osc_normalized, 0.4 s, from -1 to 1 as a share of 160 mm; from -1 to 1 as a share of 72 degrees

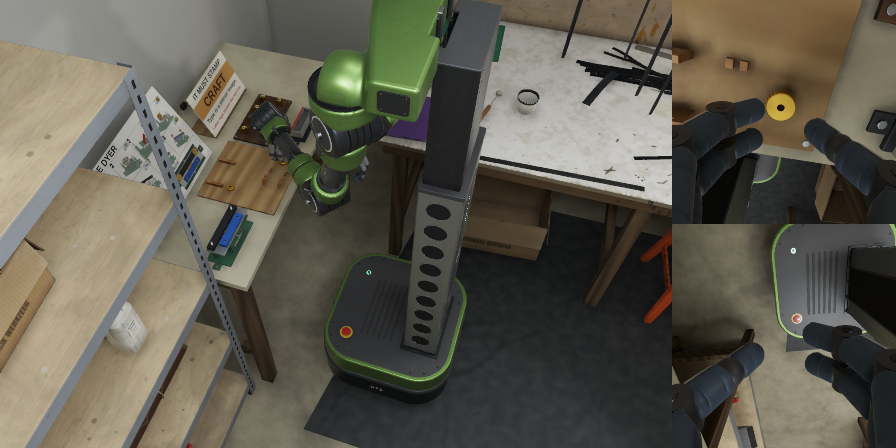R 194 -77 903, 0 0 -100, -100 -1 0, 27, tips 0 -22 146, 12 21 147, -12 22 146. L 456 -144 842, 0 0 -100, 11 -99 0, 27, tips 0 23 146, 12 -21 147, -12 -22 147. Base. Camera -238 1089 2369, 23 -54 -81, -94 -34 -4

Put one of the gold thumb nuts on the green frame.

[0.000, 0.000, 0.000, 0.000, 0.000, 0.000, 0.57, 0.000, 0.000, 0.000, 0.000, 0.000, 0.000, 0.000, 0.000, 0.000, 0.002, 0.005, -0.170, 0.004, -0.005, -0.009, 0.57, 0.000, 0.000, 0.000, 0.000, 0.000, 0.000, 0.000, 0.000, 0.000, 0.000, 0.000, 0.000]
